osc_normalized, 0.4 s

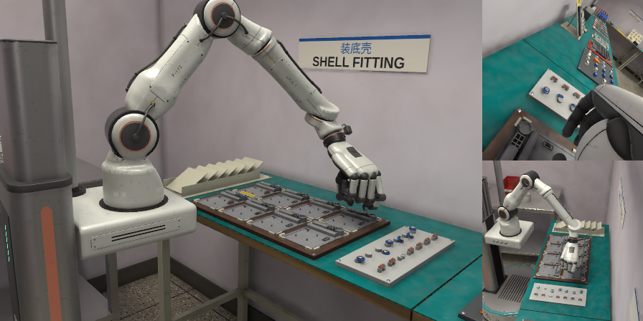R 619 -261 47, -1 1 -100, 7 -100 -1, 15, tips 24 41 155, 24 93 156, 9 62 105, -14 57 94, -30 55 84. Base. Camera -341 -998 456, 58 78 -23, 81 -59 2

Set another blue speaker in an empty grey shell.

[0.299, -0.517, -0.001, -0.001, -0.003, 0.035, 0.78, 0.000, 0.000, 0.000, 0.000, 0.000, 0.000, 0.000, 0.000, 0.000, 0.000, 0.000, 0.000, 0.000, 0.000, 0.000, 0.000, 0.000, 0.000]
